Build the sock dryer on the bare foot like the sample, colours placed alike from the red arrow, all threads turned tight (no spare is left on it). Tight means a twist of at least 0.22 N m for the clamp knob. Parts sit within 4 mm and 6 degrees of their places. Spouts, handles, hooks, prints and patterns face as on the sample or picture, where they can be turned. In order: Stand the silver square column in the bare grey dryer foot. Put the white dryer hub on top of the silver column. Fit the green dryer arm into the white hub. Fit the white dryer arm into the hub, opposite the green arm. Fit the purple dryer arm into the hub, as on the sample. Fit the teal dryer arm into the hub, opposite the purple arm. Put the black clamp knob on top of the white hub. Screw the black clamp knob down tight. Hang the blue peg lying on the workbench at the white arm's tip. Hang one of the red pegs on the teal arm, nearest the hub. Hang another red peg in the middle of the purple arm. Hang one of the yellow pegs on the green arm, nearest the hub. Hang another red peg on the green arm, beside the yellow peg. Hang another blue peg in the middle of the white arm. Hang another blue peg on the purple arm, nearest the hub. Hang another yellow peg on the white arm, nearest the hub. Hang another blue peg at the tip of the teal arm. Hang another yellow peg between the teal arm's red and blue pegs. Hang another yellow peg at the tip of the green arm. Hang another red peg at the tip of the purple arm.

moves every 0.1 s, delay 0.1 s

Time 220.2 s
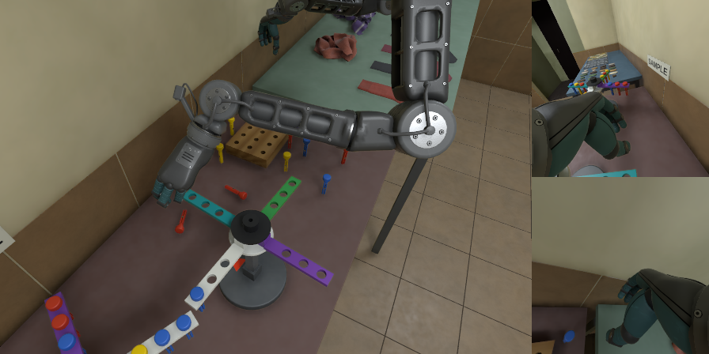C547 R508638532500600500446500584059t515509624i521584625m504584625r488585622e602601551 L455633362470594514541500591023t515472624i523434626m506434626r490459566e570592365

L490514517496518493500
L491516517496518493500
L492519516495518493500
L493521515494518494500
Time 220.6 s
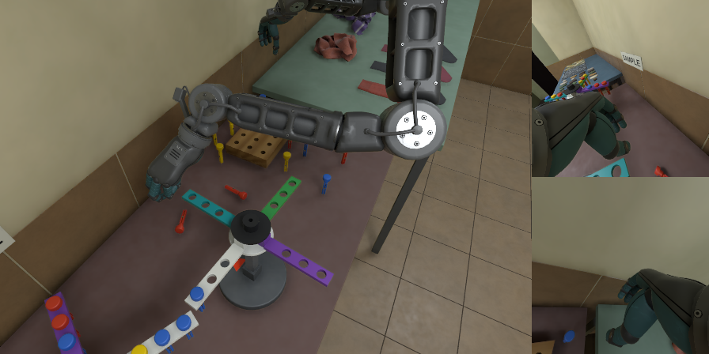C547 R508638532500600500446500584059t515509624i521584625m504584625r488585622e602601551 L452639369483597514562500578023t515472624i523434626m506434626r490459566e565590362

L494523515494519495500
L494524514494519495500
L495525514494518495500
L496527514493518495500
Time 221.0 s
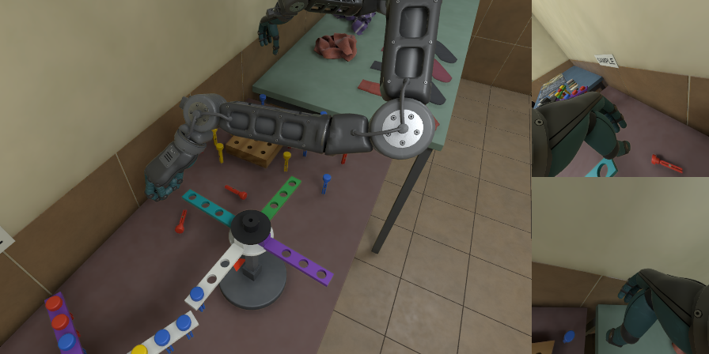C547 R508638532500600500446500584059t515509624i521584625m504584625r488585622e602601551 L450649374494599509580500560023t515472624i523434626m506434626r490459566e560589361

L496529514493518496500e487499500
L497530513492518497500
L497531512492518497500
L498533513492518497500
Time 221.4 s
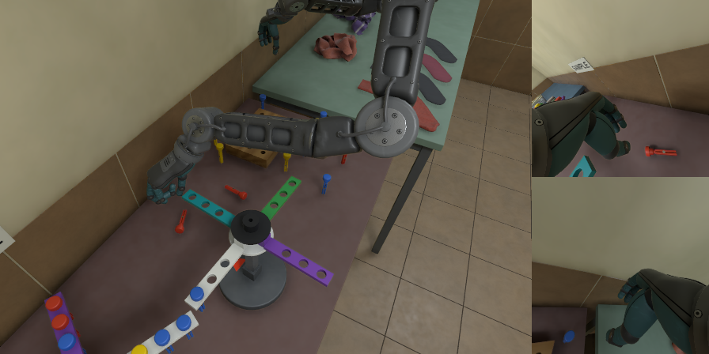C547 R508638532500600500446500584059t515509624i521584625m504584625r488585622e602601551 L448660379500600498593500538023t515472624i523434626m506434626r490459566e555590362

L498535513492518498500
L499538512492518499500
L500542512492518499500
L499544511493517499500
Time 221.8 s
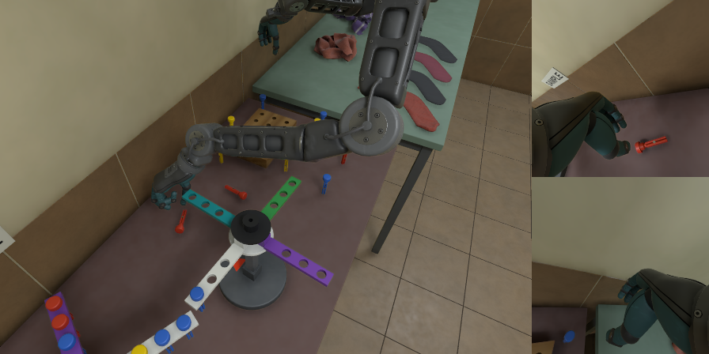C547 R508638532500600500446500584059t515509624i521584625m504584625r488585622e602601551 L448675383502599487599500513023t515472624i523434626m506434626r490459566e550593367

L499539509495512500500
L500530505497507500500
L500516502
L500507500499501500500
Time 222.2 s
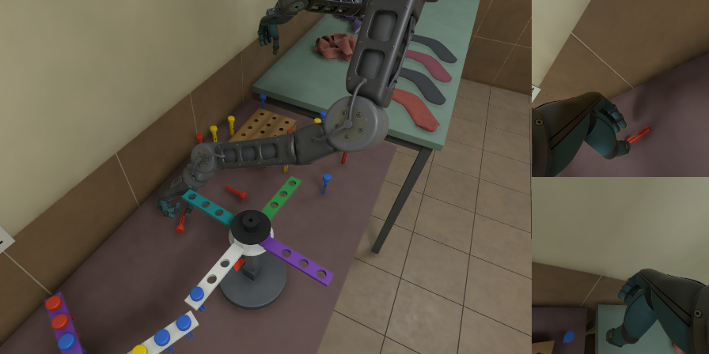C547 R508638532500600500446500584059t515509624i521584625m504584625r488585622e602601551 L448690386500598480600499498023t515472624i523434626m506434626r490459566e546596373

hold
hold
hold
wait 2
L501505500
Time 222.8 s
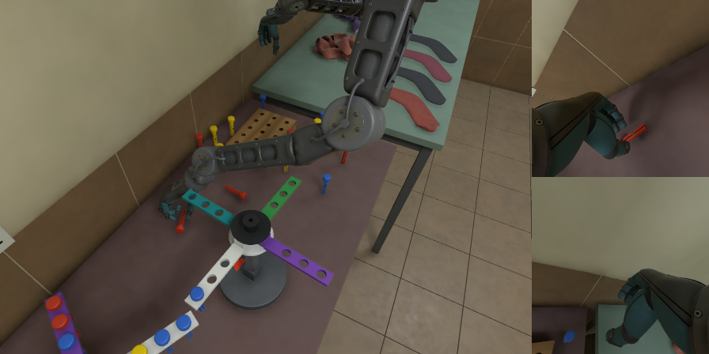C547 R508638532500600500446500584059t515509624i521584625m504584625r488585622e602601551 L448690386500598480600500498023t515472624i523434626m506434626r490459566e546596373

L501510501
L501513501
L500511501500501500500
L500507500
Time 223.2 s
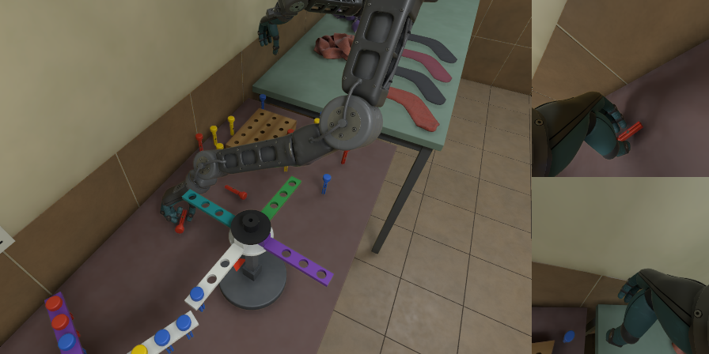C547 R508638532500600500446500584059t515509624i521584625m504584625r488585622e602601551 L448695386500598480600500498023t515472624i523434626m506434626r490459566e545597375

hold
hold
Lt500495500i500507499m500506499
hold
Lt500495500i500506500m500505500
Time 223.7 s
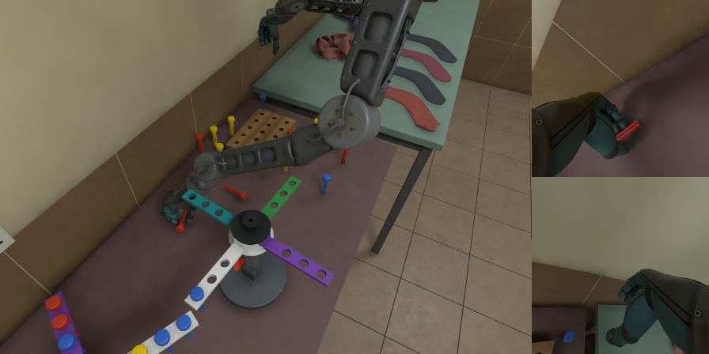C547 R508638532500600500446500584059t515509624i521584625m504584625r488585622e602601551 L448695386500598480600500497017t515470624i523438625m506437625r490459566e545598376

Lt500496500i500504500m500504500
Lt500496500i500505500m500504500
Lt500496500i500506500m500505500
Lt500499500i500501500m500501500
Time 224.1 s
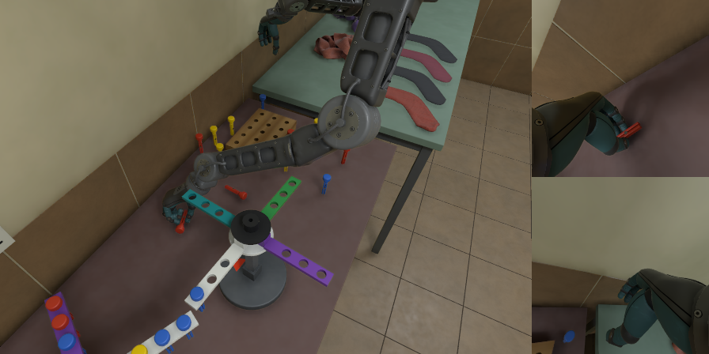C547 R508638532500600500446500584059t515509624i521584625m504584625r488585622e602601551 L448695386500598480600500497009t515466625i524443626m506442625r490459566e545597376

Lt501494498i499502499m500501499r500500499
Lt501490497i499503498m500503498r500500497
hold
Lt501491497i499506498m500505498r500500497
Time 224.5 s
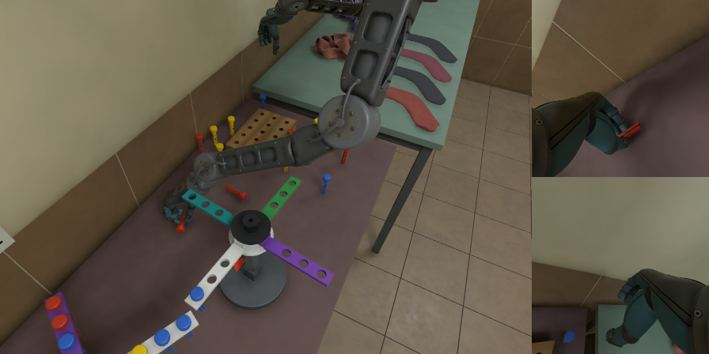C547 R508638532500600500446500584059t515509624i521584625m504584625r488585622e602601551 L448695386500598480600500497007t515465624i524443626m507442625r490459564e545597376

Lr500500497
Lr500500497
Lr500500497
hold
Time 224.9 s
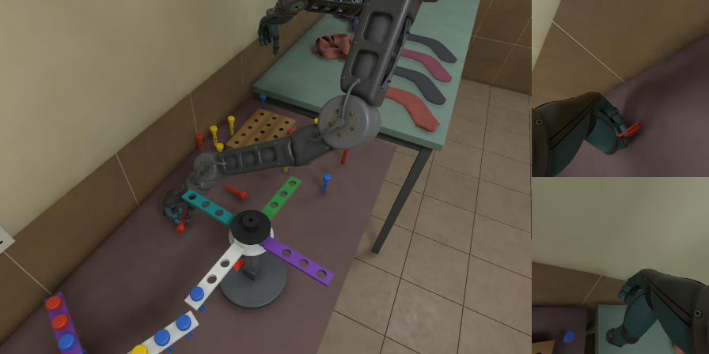C547 R508638532500600500446500584059t515509624i521584625m504584625r488585622e602601551 L448695386500598480600500497007t515465624i524444626m507442625r490459560e545597376

Lr500499497
L501498503
L502494508500499500500
L504493513500496500500r500499499
L504495515500490500500
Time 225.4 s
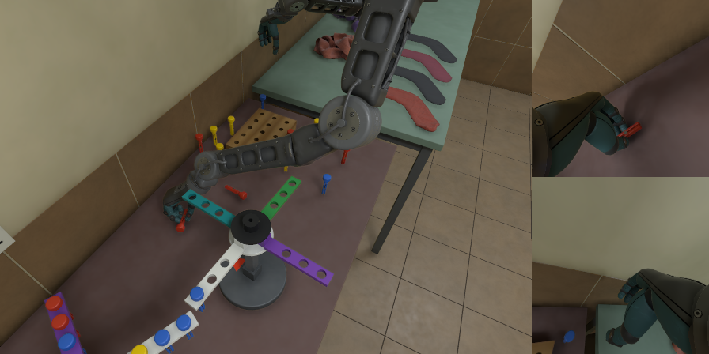C547 R508638532500600500446500584059t515509624i521584625m504584625r488585622e602601551 L449694388500598480600500498007t515465624i524444626m507442625r490458557e546598376

L505498516500485500500
L505499517500482500500e504511522
L505499517500481500500
L504499517500481500500
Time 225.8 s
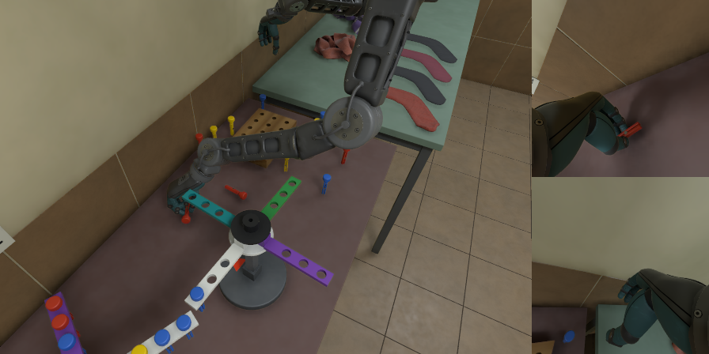C547 R508638532500600500446500584059t515509624i521584625m504584625r488585622e602601551 L451693395504598480598499519007t515465624i524444626m507443625r490458557e548602384

L504499517500481500500
L505500517499482500500
L505500517499482500500
L505500517500481500500
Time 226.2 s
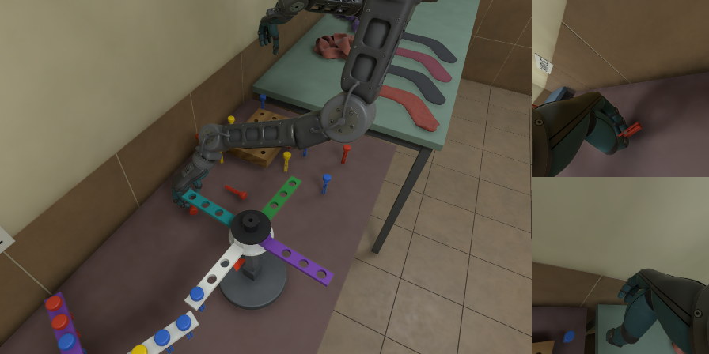C547 R508638532500600500446500584059t515509624i521584625m504584625r488585622e602601551 L453693402509598482590500543007t515465624i524444626m507443625r490458557e548606395

L504499517500481500500e492503523
L504499517500481500500e488501518
L504500516500482500500e485499514
L505500517500482500500e484498513
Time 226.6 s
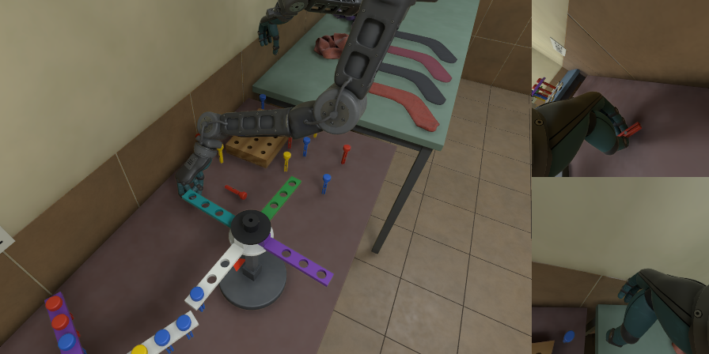C547 R508638532500600500446500584059t515509624i521584625m504584625r488585622e602601551 L455693409514598485575500566007t515465624i524444626m507443625r490458557e544607403

L505501516500484499500e485498513
L504502515500487499500
L504504512500492500500
L504505511
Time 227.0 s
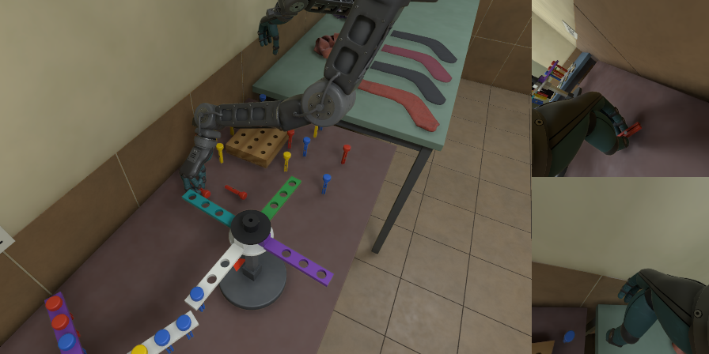C547 R508638532500600500446500584059t515509624i521584625m504584625r488585622e602601551 L456693415517598488560499580007t515465624i524444626m507443625r490458557e539606408

L503505508t501496499i500503499m499502499
Lt500499500i500501500m500501500
Lt500502500i500498500m500498500
Lt500504500i500496500m501495500
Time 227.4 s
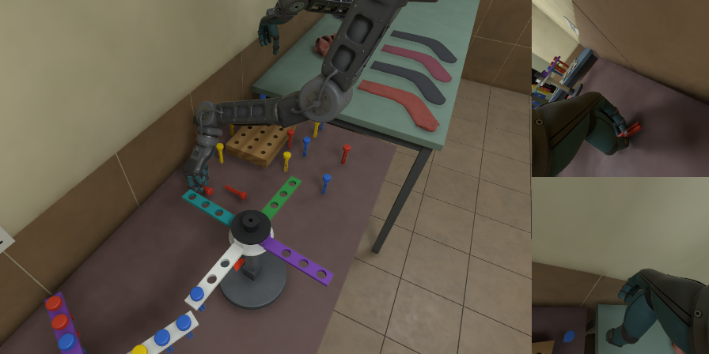C547 R508638532500600500446500584059t515509624i521584625m504584625r488585622e602601551 L457695418517598488559499581008t515466624i524443626m507442626r490458557e539606410

Lt500507500i500490500m500492500r500501502
Lt500505500i500492500r500501505
Lr500502506
Li500499500r500501506
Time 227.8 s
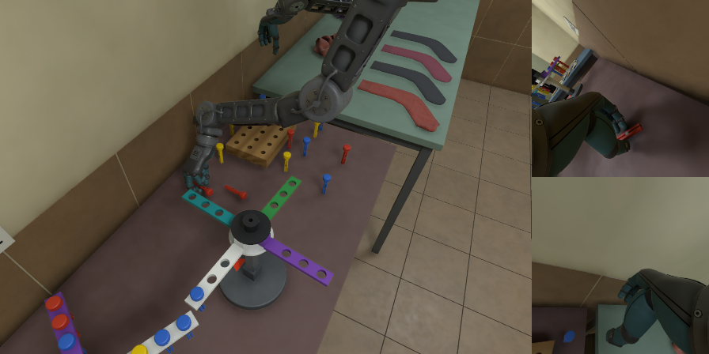C547 R508638532500600500446500584059t515509624i521584625m504584625r488585622e602601551 L457695418517598488559499581023t515472624i524434626m507434626r490459560e539606410

Lr500501504
Lr500500503
hold
hold
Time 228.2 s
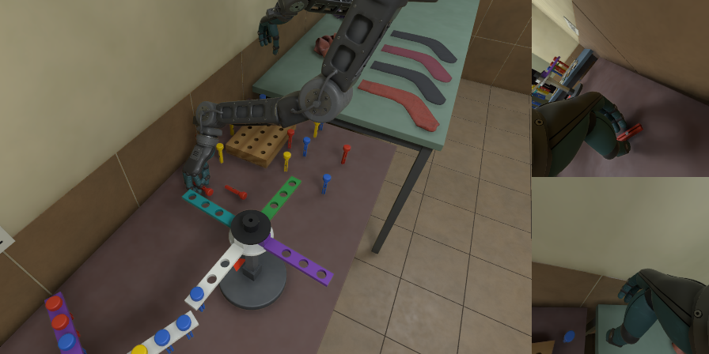C547 R508638532500600500446500584059t515509624i521584625m504584625r488585622e602601551 L457695417517598488559499581023t515472624i524434626m507434626r490460566e539606410

L501489499501500501500t500506500i500494500m500494500
L503479498503500503500e514502481
L506476496506501508500e524503472
L508481495509501512500
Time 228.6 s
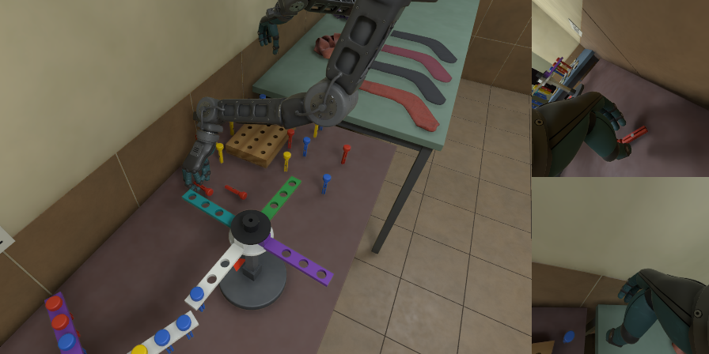C547 R508638532500600500446500584059t515509624i521584625m504584625r488585622e602601551 L458688417512599492560499580034t515478624i524428626m507428626r490460566e544607404

L509487495511502514500
L508491495512502515500
L508495494512502515500
L508498493512501515500
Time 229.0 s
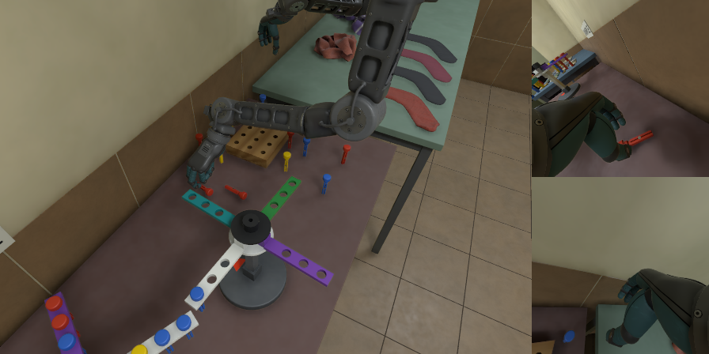C547 R508638532500600500446500584059t515509624i521584625m504584625r488585622e602601551 L460684416491599508562499578035t515478624i524428626m507428626r490460566e558607394

L509500493512502515500
L508502493512502515500
L508505492512502514500
L508509492512502513500
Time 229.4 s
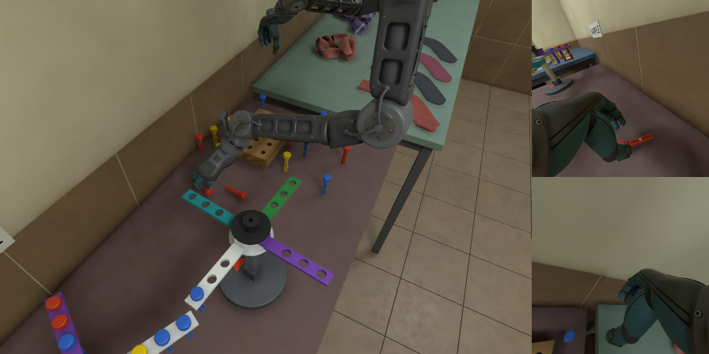C547 R508638532500600500446500584059t515509624i521584625m504584625r488585622e602601551 L463685414472593524564500577035t515478624i524428626m507428626r490460566e569604387

L507513494509502510500
L505516496506501507500
L501511499e501501503
hold
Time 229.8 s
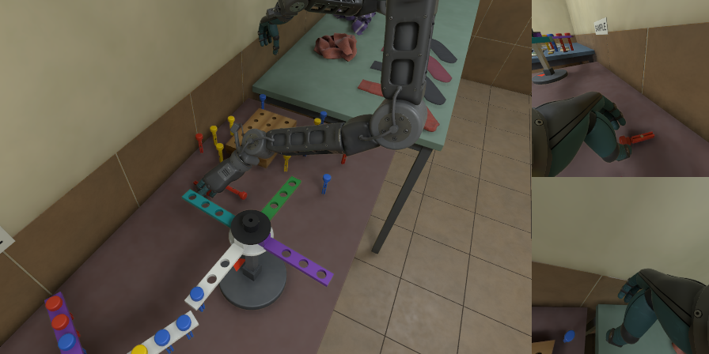C547 R508638532500600500446500584059t515509624i521584625m504584625r488585622e602601551 L465690412463587533565499576035t515478624i524428626m507428626r490460566e573604387

L499501500
L500501500
hold
hold
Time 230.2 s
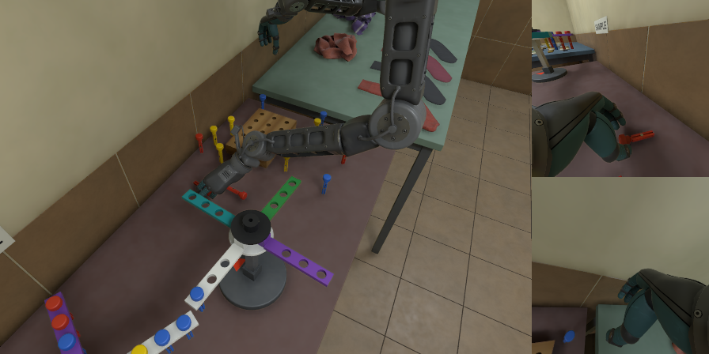C547 R508638532500600500446500584059t515509624i521584625m504584625r488585622e602601551 L465690412463587533565499576035t515478624i524428626m507428626r490460566e573604387

hold
L501505500
L501511501
L501514501
L500512501
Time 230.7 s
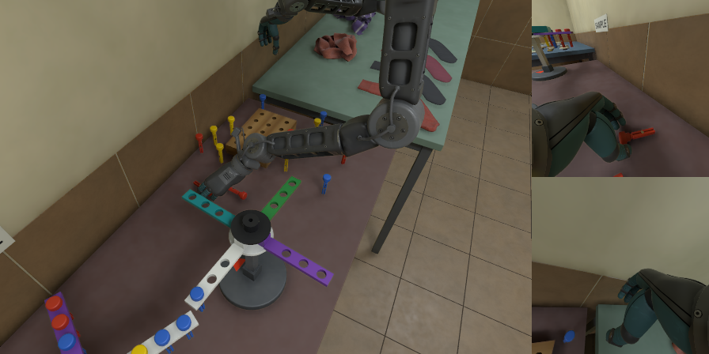C547 R508638532500600500446500584059t515509624i521584625m504584625r488585622e602601551 L465693412463587533565499576035t515478624i524428626m507428626r490460566e572605389

L500507500
hold
hold
Lt500494500i500507500m500506500
Lt500498500i500502500m499501500
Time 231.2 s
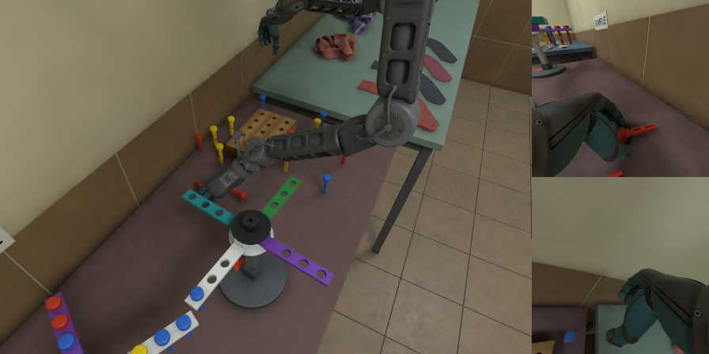C547 R508638532500600500446500584059t515509624i521584625m504584625r488585622e602601551 L465695412463587533565499576033t515477624i524429626m507429626r490460566e571605390

Lt500493499i499504499m499503499r500500499
Lt501491498i499505498m500505498r500500497
Lm500505499
Li500503500r500500497
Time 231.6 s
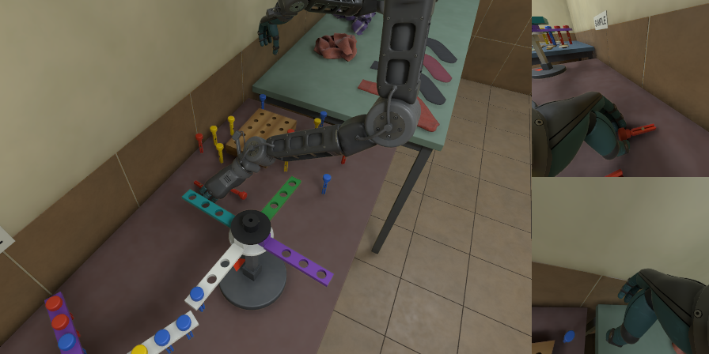C547 R508638532500600500446500584059t515509624i521584625m504584625r488585622e602601551 L465695412463587533565499576020t516470623i523435624m506434624r490460563e571605390

Lt500496499r500500497
Li500503500
Lt500495499m500503499r500500497
hold
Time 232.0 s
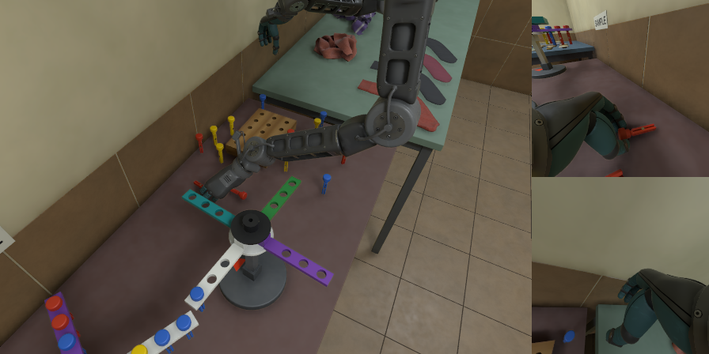C547 R508638532500600500446500584059t515509624i521584625m504584625r488585622e602601551 L465695412463587533565499576020t516470623i524435625m506434625r490460559e571605390

Li500503499m500504499r500499497
Lt500494499
L500494499500501499500r500499498
L500482497498503498500r500499499
L499470494495506495500
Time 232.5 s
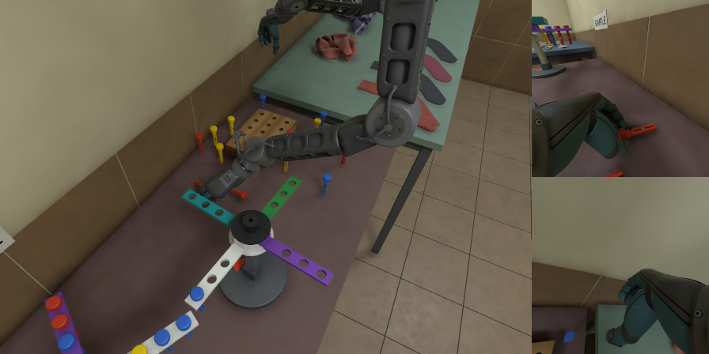C547 R508638532500600500446500584059t515509624i521584625m504584625r488585622e602601551 L465693412464587533566499575019t516470624i524436625m506435625r490458557e572604387

L500463492492509493500i499503499r499499499e494483460
L500460491491512491500
L501461490490513491500
L502463490489514491500
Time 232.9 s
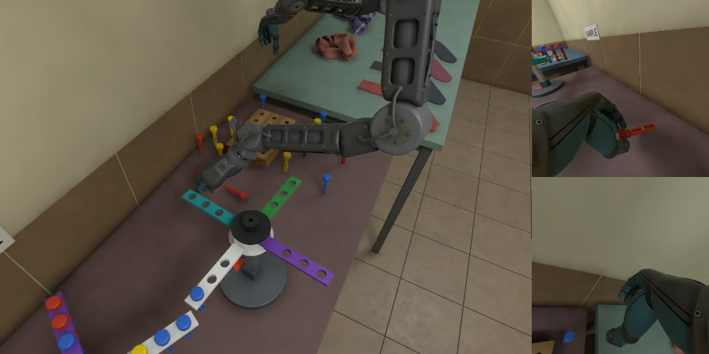C547 R508638532500600500446500584059t515509624i521584625m504584625r488585622e602601551 L466679409477593527575500566019t516470624i523436625m506435625r489457556e569597372

L503464490488514491500
L503464489488513492500
L502464488488513492500e485476471
L503465487488513493500e484474472
